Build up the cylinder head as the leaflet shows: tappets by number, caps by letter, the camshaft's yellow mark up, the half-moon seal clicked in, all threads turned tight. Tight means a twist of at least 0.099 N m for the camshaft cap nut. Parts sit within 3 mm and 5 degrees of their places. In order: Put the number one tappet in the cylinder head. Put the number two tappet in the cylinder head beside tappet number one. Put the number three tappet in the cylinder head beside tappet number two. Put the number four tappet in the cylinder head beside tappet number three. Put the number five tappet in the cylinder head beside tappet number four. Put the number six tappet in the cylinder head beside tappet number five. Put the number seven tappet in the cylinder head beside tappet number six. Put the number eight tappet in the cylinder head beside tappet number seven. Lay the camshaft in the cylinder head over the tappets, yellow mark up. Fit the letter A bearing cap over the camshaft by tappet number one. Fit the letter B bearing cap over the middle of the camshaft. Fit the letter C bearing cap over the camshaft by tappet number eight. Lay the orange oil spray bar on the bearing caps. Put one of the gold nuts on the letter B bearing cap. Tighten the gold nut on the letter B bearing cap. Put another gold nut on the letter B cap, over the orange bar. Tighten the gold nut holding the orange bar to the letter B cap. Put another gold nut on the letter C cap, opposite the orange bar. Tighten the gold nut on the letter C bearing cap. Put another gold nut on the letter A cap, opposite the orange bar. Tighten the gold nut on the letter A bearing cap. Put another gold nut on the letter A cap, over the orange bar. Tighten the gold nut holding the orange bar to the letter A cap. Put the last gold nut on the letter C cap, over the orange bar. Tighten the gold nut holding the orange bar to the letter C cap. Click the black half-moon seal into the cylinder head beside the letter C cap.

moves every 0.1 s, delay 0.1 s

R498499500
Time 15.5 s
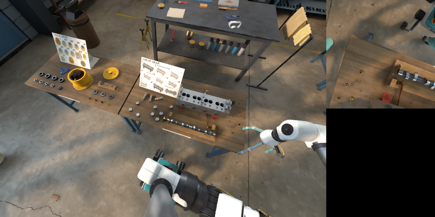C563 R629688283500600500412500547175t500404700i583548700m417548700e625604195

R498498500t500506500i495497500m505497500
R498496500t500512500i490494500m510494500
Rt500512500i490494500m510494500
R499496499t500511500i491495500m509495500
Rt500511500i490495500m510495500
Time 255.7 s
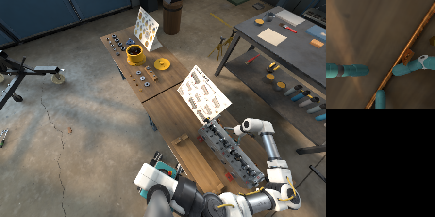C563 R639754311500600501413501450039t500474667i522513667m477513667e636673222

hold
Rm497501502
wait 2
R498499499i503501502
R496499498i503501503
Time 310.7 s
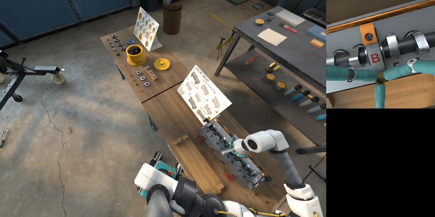C563 R605709277500600500478500403009t500490666i510505667m490505667e637656197

R498499499500576500500
R498499499500576500500
R498498499500577500500
R498498499500576500500
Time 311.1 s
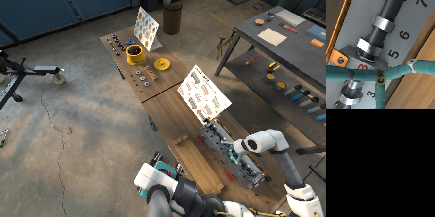C563 R605709276500600500407500463009t500490666i510505667m490505667e637655197

R498498499500576500500e499496496
R498499499500576500500
R498499499500577500500
R498499499500573500500
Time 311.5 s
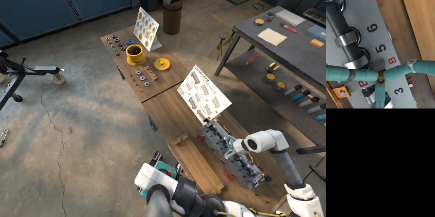C563 R605709277500600500411500546009t500490666i510506667m490505667e637655197

R498498499500553500500t500506497i492494495m511497495
hold
hold
hold
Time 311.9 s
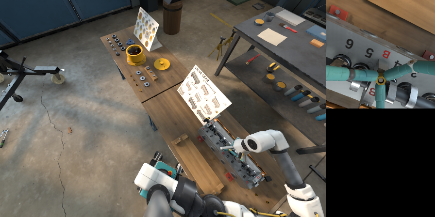C563 R605709277500600500458500591009t500490666i510506667m490505667e637655197

hold
hold
R498498499500494499500t500503499i496497498m506498498
R498497499500486499500t500499500i499500500m501500500
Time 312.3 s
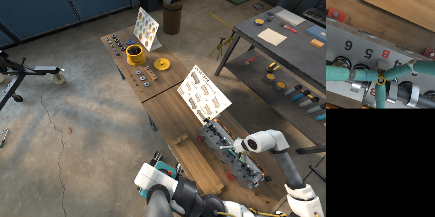C563 R605709277500600500460500592009t500490666i510506667m490505667e637655197

R498497500500466499500i501500500m499500500
R498497500500447500500t500498500i502501500m499501500
R498498500500432500500t500498499i503501499m499501499
R498498500500426500500t500497500m498502500
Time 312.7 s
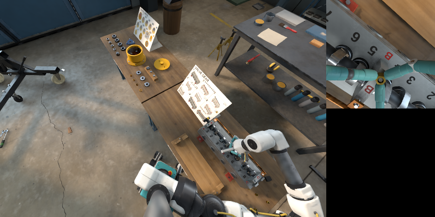C563 R605708277500600500428500569013t500488667i511507667m488506668e637655197

R498499500500424500500t500497500i502501500m498502499e500498494
R499499500500424500500
R499499500500424499500i501501501m499501500
R499498499500424499500t500499501
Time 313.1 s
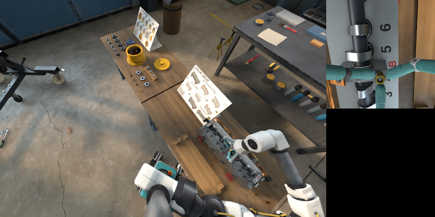C563 R605708276500600500400500492018t500484666i513508667m486508667e637654197

R498498499501423500500
R498499499500423500500i501500500
R498499500500424500500
R499499500500424499500
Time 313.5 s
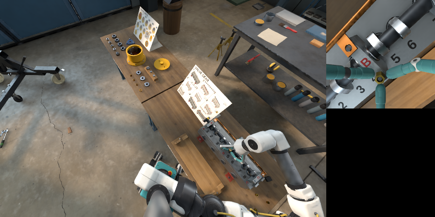C563 R605708276500600500441500419020t500484667i514508667m486508667e637655197

R499499500500424500500e499497496
R499499500500423500500
R498498500500424500500
R498498500501424500500
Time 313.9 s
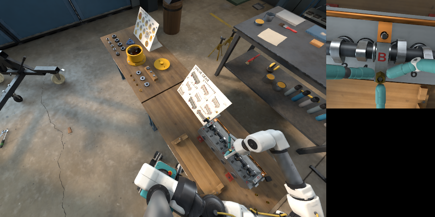C563 R605708277500600500522500403020t500484667i514508667m486508667e637655197

R498499499500424500500
R499499499500424500500
R499499499500423499500
R499499500500423500500
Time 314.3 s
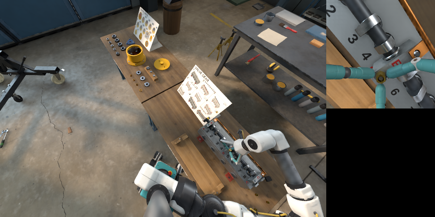C563 R605708276500600500582500443020t500484667i514508667m486508667e637655197

R498499500500423500500
R498498500500424500500e500498494
R498499500500424500500
R499498500500428500500
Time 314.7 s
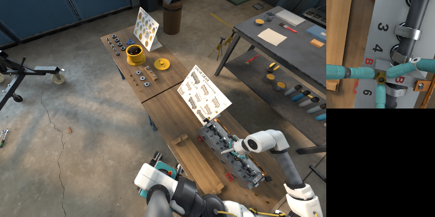C563 R605708276500600500593500536020t500484667i514508667m486508667e637656197

R499499500500448500500
R499499500500471500500
hold
hold
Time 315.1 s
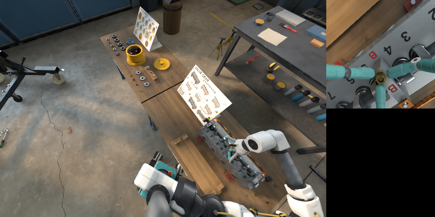C563 R605708276500600500560500580020t500484667i514508667m486508667e637655197

hold
hold
R498499499500505500500t500505500i496498500m504498500
R498500499500514500500
R498500499500535500500t500505500i496498500m504498500
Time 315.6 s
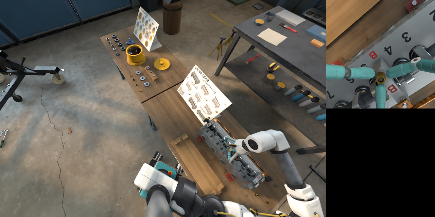C563 R605708276500600500560500580018t500485667i514508667m486508667e637655197

R498499500500555500500t500505500i496497500m504497500
R498499500500570500500t500501500i499499500m501499500
R499499500500577500500t500503497i496498497m504497497e499497495
R499499500500579500500t500506495i492496494m507495494
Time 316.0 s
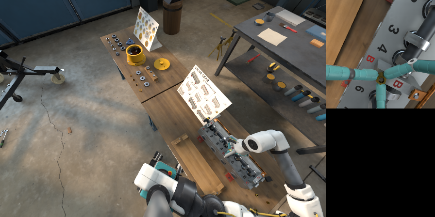C563 R605708276500600500586500551010t500489668i511506668m490506668e637655197

R499499500500580500500t500507495i490495494m509494494
R499498499500579500500
R499498499500579500500
R498498499500579500500i492495495m509496495
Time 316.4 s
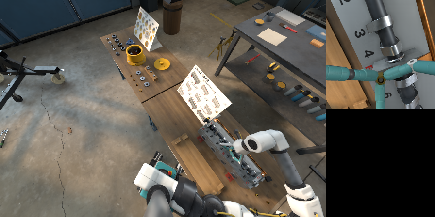C563 R605709276500600500590500456009t500490666i510506667m490505667e637655197

R498498499500580500500
R498498499500580500500e499497496
R498498499500580500500
R498498499500580500500
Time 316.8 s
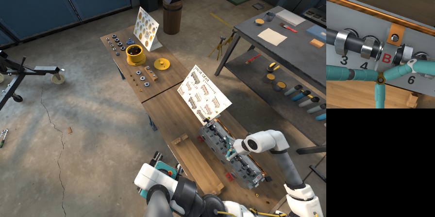C563 R605709276500600500533500405009t500490666i510506667m490505666e637655197

R498498499500579500500
R498498499500579500500
R498498499500575500500
R498498499500555500500
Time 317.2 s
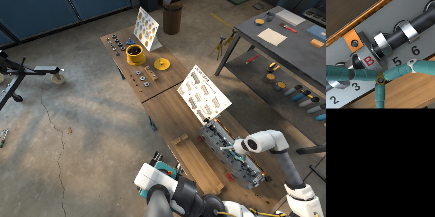C563 R605709276500600500438500422009t500490666i510506667m490505667e637655197

R498498499500531500500m509497495
hold
hold
hold
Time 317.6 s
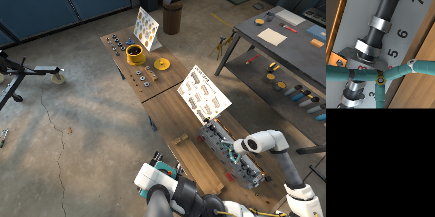C563 R605709276500600500409500460009t500490666i509506667m490505667e637655197

hold
R498497499500502499500t500512493i486491491m516494491
R498497499500506499500t500519487i479487484m523490484
R498497499500512499500t500520486i477486483m525489483
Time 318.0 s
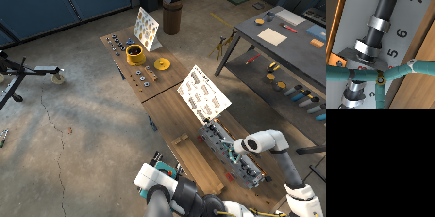C563 R605709276500600500408500461009t500490666i509506667m490505666e637656197

R498497499501518500500i478485483
R498497499501522500500m525489483e499496493
R498497499501524500500t500518488
R498497499500524499500
